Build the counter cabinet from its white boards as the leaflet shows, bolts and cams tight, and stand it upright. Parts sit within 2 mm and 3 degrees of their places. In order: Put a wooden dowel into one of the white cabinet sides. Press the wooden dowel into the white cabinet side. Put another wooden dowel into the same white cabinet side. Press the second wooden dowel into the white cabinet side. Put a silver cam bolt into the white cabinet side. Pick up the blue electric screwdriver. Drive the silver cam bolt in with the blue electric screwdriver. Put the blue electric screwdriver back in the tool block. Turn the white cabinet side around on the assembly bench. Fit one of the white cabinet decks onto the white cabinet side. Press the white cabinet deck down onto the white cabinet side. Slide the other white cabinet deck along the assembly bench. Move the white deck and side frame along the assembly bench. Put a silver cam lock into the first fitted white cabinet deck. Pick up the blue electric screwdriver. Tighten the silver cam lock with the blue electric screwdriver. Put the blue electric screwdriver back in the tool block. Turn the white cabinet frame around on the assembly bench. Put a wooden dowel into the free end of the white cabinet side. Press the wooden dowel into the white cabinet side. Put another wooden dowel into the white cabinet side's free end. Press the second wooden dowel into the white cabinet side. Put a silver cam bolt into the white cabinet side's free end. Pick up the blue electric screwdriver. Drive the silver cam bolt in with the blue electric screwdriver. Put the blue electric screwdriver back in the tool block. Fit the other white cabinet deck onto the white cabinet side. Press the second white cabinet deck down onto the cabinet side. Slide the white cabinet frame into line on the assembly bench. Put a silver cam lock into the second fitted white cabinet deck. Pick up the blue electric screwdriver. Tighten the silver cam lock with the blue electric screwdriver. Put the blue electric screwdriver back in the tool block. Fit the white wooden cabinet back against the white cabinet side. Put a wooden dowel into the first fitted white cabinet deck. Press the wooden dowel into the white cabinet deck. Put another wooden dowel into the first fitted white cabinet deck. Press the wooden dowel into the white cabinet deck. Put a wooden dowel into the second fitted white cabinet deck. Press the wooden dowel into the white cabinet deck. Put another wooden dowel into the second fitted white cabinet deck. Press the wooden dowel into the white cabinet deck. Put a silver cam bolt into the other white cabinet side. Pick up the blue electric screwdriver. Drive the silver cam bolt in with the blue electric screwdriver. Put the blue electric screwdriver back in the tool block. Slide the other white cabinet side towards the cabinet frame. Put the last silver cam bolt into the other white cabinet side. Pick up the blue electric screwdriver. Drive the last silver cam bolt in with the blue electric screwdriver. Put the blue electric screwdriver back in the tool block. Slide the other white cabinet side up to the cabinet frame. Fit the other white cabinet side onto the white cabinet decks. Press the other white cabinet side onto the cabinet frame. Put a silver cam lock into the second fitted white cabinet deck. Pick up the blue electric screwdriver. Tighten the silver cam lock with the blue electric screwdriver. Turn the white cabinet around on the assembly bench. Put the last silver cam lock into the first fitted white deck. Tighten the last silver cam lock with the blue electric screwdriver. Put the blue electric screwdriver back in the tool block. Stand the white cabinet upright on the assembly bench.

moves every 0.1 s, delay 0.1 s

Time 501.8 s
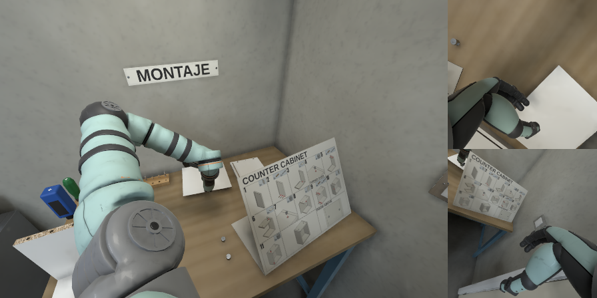C533 R594550235500600500523500597062t513502604i518577605m504576605e598533144 L477628389480550584489413549025t513483604i518445605m504445605e433538348 E553531

L499530501500501499500t501492499i499507499m500504499
L499514500t500499500i500501500m500501500
L499503499t500499500m500501500
Lt501487496i500507497m500504498
